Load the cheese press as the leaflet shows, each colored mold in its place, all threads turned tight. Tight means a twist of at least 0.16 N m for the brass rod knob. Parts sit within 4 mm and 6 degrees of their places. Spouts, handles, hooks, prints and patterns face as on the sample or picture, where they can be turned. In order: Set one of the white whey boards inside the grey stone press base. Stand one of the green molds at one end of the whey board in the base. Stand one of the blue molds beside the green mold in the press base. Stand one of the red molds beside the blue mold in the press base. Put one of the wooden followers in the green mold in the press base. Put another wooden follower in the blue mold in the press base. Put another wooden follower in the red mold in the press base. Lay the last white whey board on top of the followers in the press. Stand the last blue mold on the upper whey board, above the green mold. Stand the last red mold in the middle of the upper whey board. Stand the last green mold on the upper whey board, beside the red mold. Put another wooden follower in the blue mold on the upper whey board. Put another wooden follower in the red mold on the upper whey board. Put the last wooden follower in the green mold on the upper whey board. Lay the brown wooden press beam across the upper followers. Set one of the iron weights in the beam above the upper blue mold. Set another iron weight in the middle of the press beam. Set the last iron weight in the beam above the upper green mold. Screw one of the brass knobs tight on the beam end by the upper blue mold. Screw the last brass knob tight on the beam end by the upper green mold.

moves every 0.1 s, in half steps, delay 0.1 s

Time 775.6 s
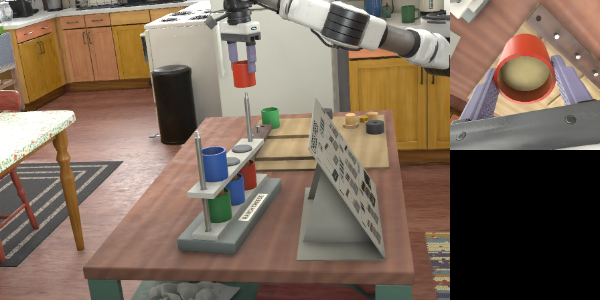C518 R504584675501600501436500577060e563550612

R473454371
R475456370
R476464368
R478474367
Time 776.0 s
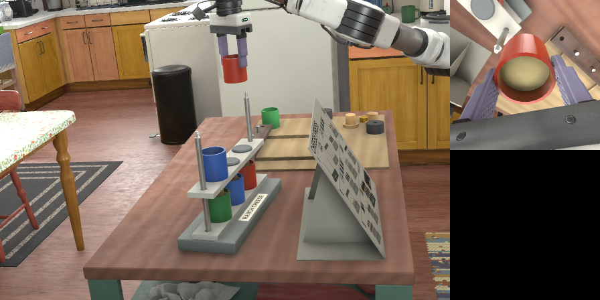C518 R498575649501600501436500577060e569548604

R476498368
R477524369
R479560385
R483586405
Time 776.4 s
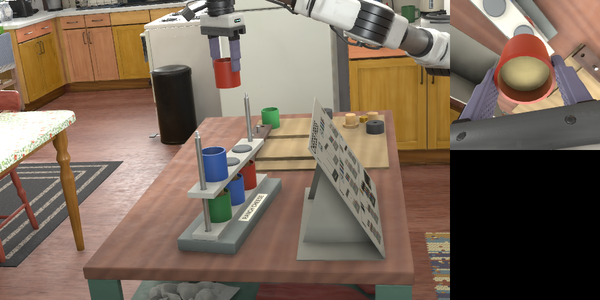C518 R493574622501600501436500577060e573549599

R487610431
R492620455
R495612474
R497592488
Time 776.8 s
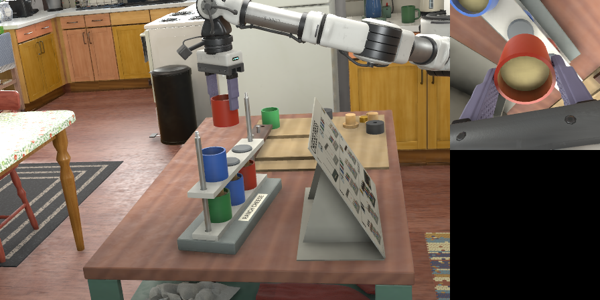C518 R491594607501600501436500577060e576559592

R499562496
R499538498
R499516498
hold
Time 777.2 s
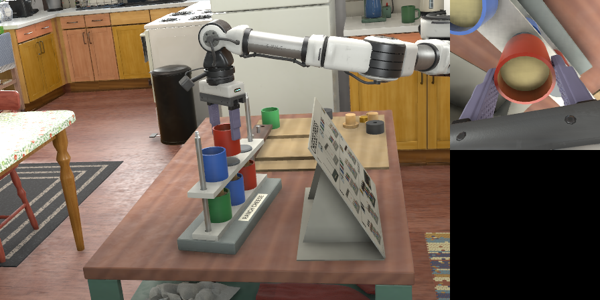C518 R490609606501600501436500577060e577567589

hold
R501500502
R501504502
R502508499
R502510499
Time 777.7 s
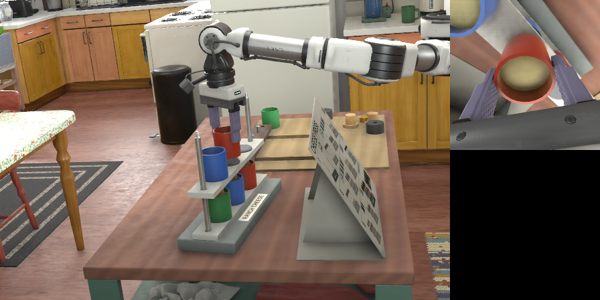C518 R490610606500600501436500577060e577567588

R500510500
R500510500
R500508500
R500508500
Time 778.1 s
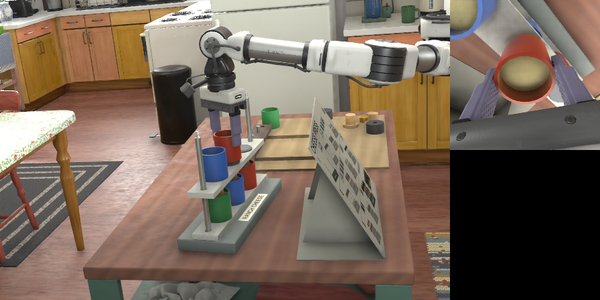C518 R490612606501600501436500577060e577568588

R500508500
R500510500
R500510500
hold
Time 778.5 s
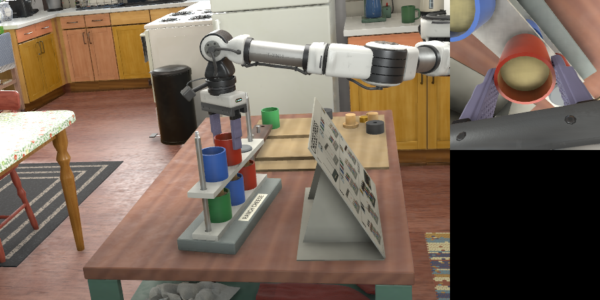C518 R491614606501600501436500577060e577569588

hold
R500504500499500498519
hold
hold
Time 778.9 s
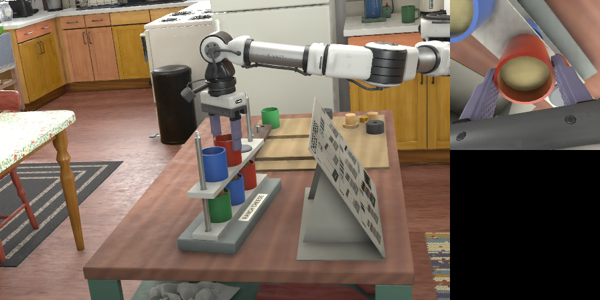C518 R491614606501600500436500577062e577569588

hold
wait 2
R500498500
R500488500
R499474502
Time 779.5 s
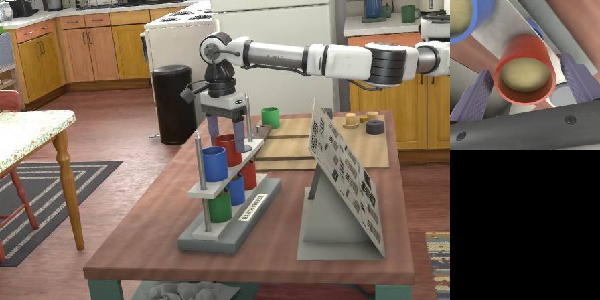C518 R491615606501600501436500577079e577570588

R497454513
R496442532
R493448566
R490466600
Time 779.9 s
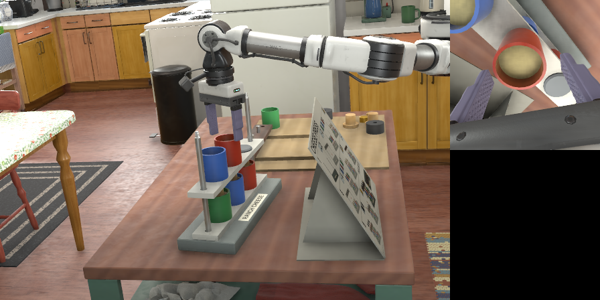C518 R490607608501600501436500577079e576565590

R486488626
R486502639
R485514643
R485520643
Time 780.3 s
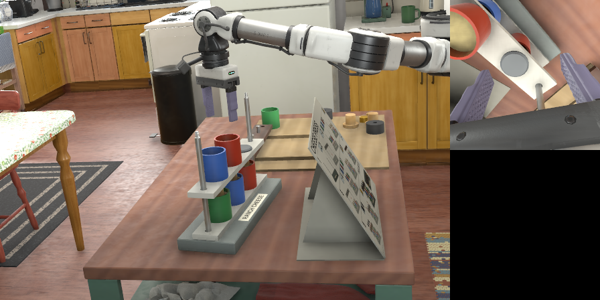C518 R488603631501600500436501577079e569563598

R486526640
R488528640501500502500
R495528640
R501528643
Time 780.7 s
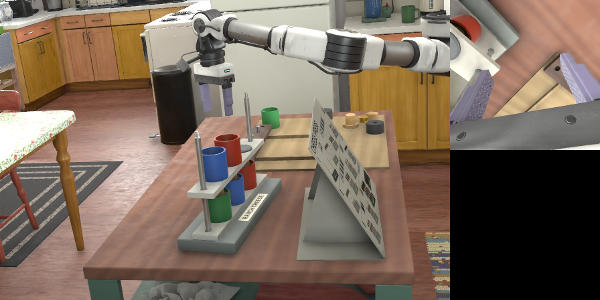C518 R485608660501600500436501577079e559564611

R507528641
R513528641
R521528639
R528528640
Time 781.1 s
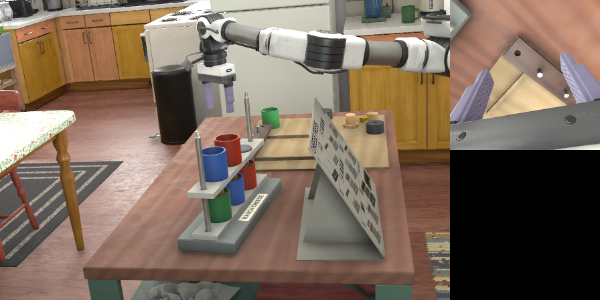C518 R487613688501600500436501577079e551566627

R535528636
R541528634
R548528632
R555528632
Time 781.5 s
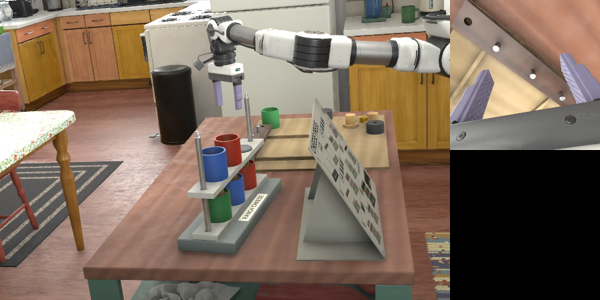C518 R493619716501600500436501577079e546568644

R560528629
R563528626
R567528625
R567528625
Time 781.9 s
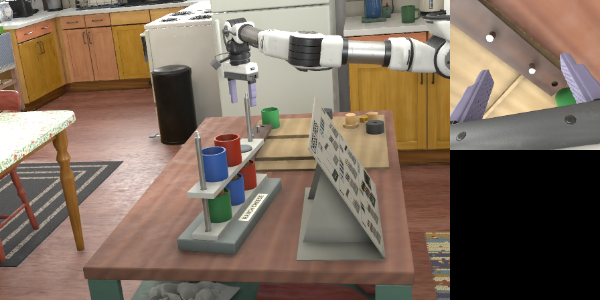C518 R505625742501600499436501577079e545571662

R566530623
R563532618
R556532601
R545528581
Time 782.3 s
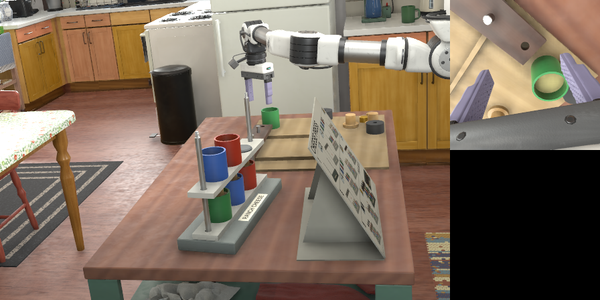C518 R519631766501600499436502577079e548574682

R529524554
R517520531
R506512513
hold
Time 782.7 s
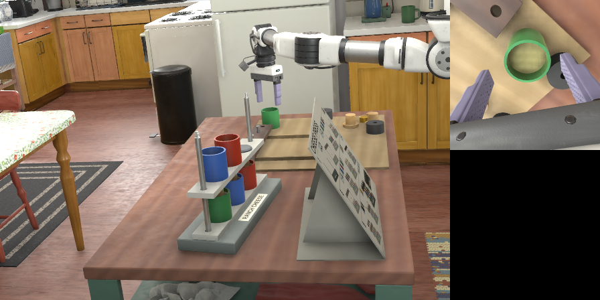C518 R526636778501600499436502577079e552576693

hold
hold
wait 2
R499500498
hold
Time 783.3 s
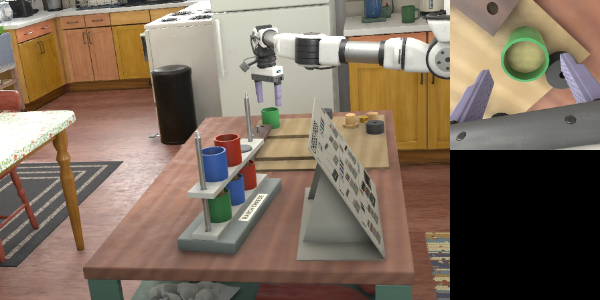C518 R526637779501600499436501577079e553577693

hold
hold
R500510500
R500522500
R502538499
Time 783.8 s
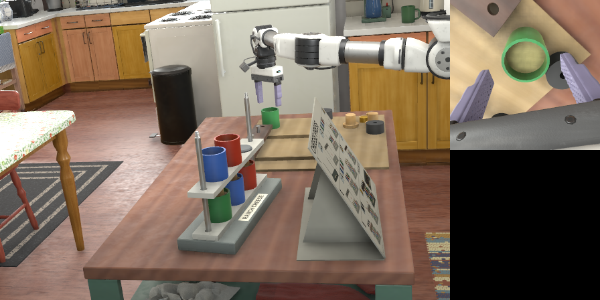C518 R526637779501600499436501577079e552577693

R502546499502500499500
R500542500
R498530501
R501514502
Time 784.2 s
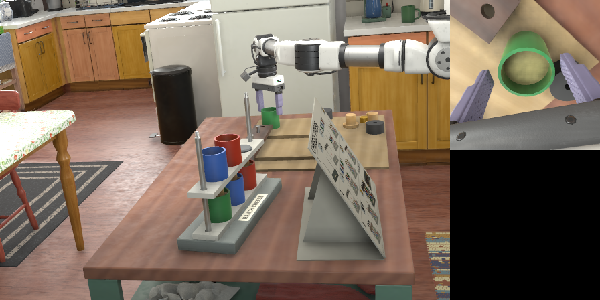C518 R526645779502600500436501577079e552581692

hold
hold
hold
R500500500500500500479
hold
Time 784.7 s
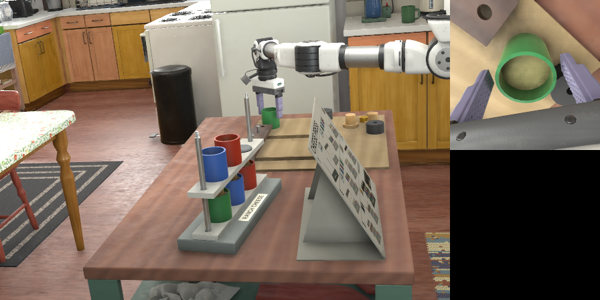C518 R526647779502600500436501577079e552582693

hold
hold
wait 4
R500498500
R500488500
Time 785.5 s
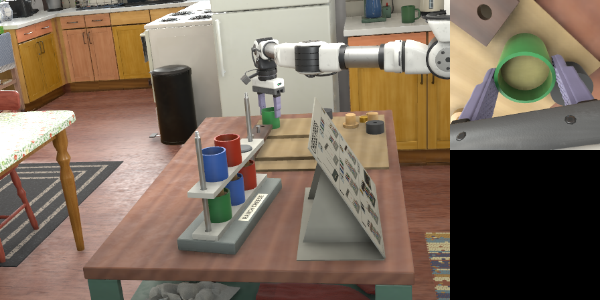C518 R526647779501600500436501577061e552582693

R499476496
R493454481
R486438462
R475428432
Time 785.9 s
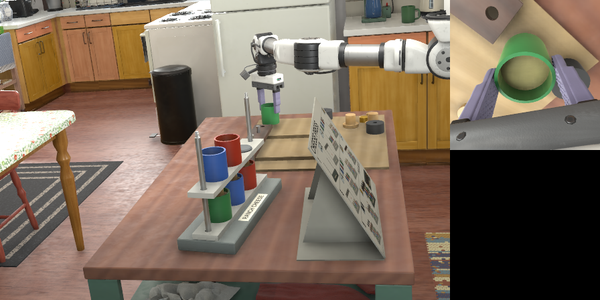C518 R525641777501600500436501577061e551580691

R469426409
R462426390
R461428386
R460432382e489474399
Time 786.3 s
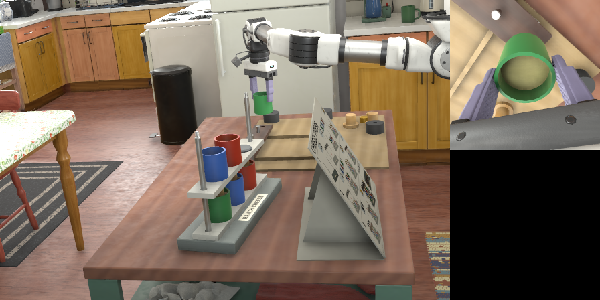C518 R519626758501600501436500577061e547572675

R459436380
R459436379
R463436379
R467436378
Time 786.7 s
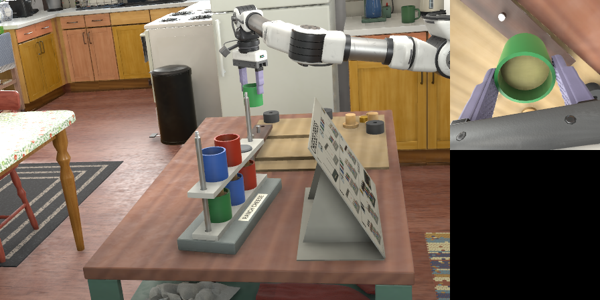C518 R510613734501600501436500577061e546566654

R469436378
R471436377
R475436378
R479438377
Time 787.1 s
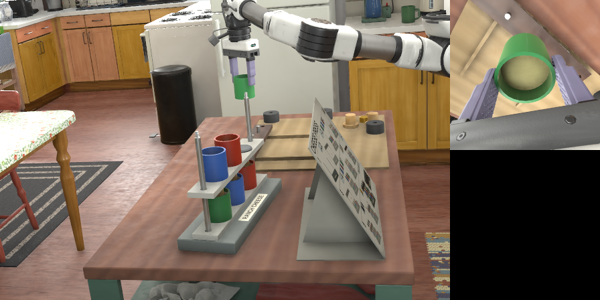C518 R504600710501600501436500577061e549560636

R481436377
R485436376
R489436375
R491438374
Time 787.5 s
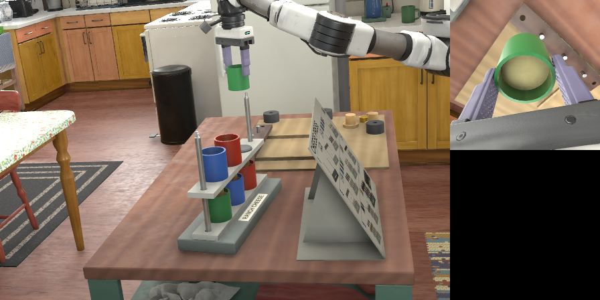C518 R500587685501600501436500577061e556555621

R495438373
R496444372e550460449
R498452370e553462450
R500476369e548482448
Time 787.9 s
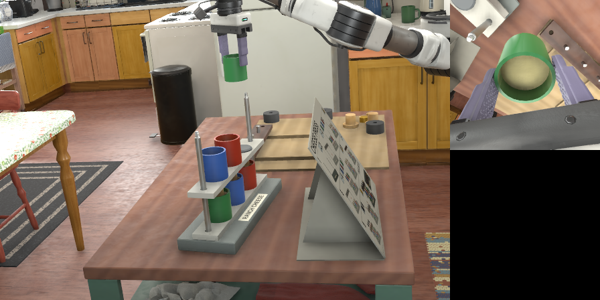C518 R499576659501600501436500577061e565550610

R499504376
R497546391
R496578410
R497606436e529536453
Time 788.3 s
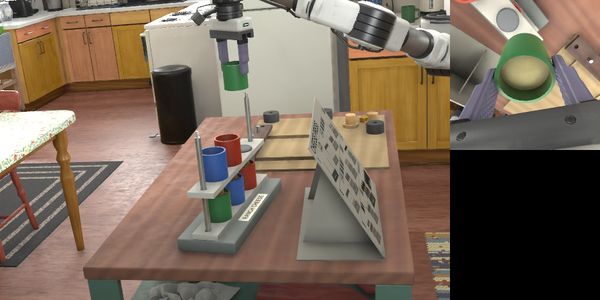C518 R499579636501600501436500577061e573550599

R499618457e525530462
R500610477
R499592488500500500500
R499564496
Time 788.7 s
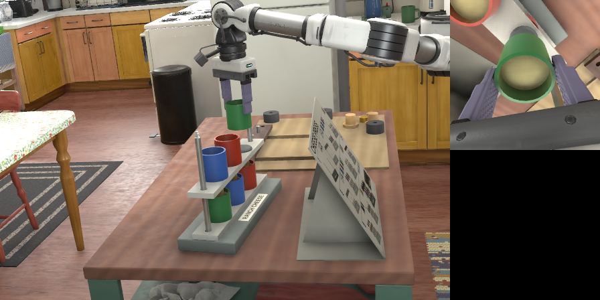C518 R499601628501600501436500577061e578557590

R499540498
R500516500
hold
hold
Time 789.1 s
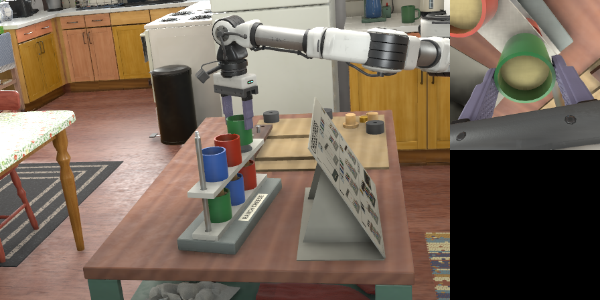C518 R499609628501600501436500577061e579562588

R501500502
R502504501
R502508501
R500510500
R500508500
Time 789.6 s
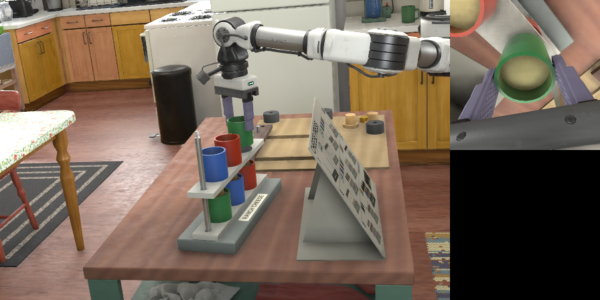C518 R499610628501600501436500577061e579563588

R500508500
R500510500
R500510500
R500510500
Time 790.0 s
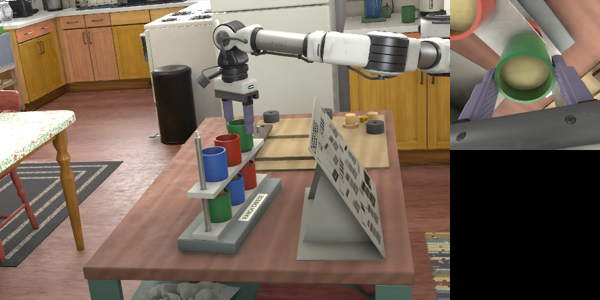C518 R499612628501600501436500577061e579564588

R500510500
R500510500
hold
hold
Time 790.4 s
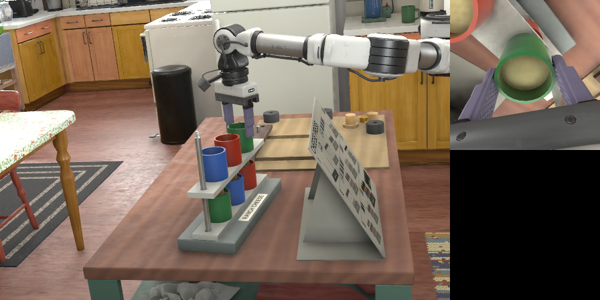C518 R499614628501600501436500577061e579565588

R500502500500500500511
hold
hold
hold
hold
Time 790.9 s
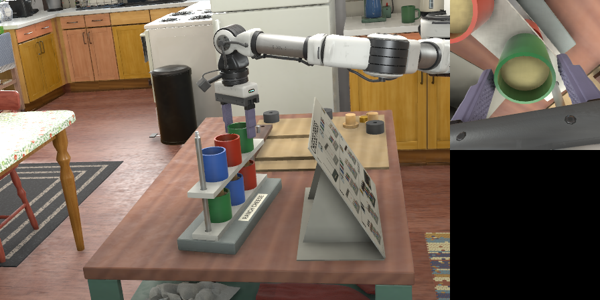C518 R499614628501600501436500577072e579565588

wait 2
R500490500
R500476500
R500450500
R500428500
R502408499
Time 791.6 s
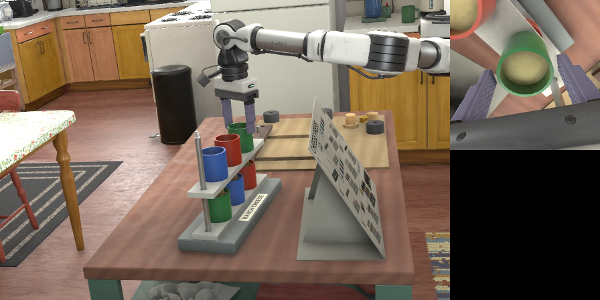C518 R499610628501600501436500577072e579563588

R503402503
R509418518
R517444539
R530476566
